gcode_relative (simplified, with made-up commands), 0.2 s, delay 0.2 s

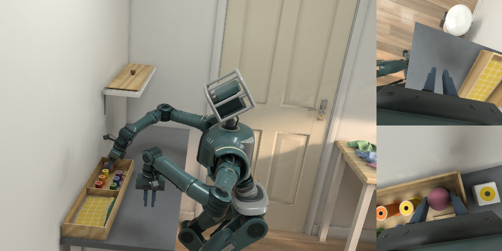R 608 -96 817, 42 -3 -91, -8 -100 0, 50. L 369 366 914, 0 1 -100, 100 1 0, 17. Base. Camera 314 1636 1752, -5 -93 -36, -100 2 9

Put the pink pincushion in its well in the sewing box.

T1 G91 G1 X0.0 Y0.0 Z-1.4 A0.0 B0.0 C0.0 S40.1
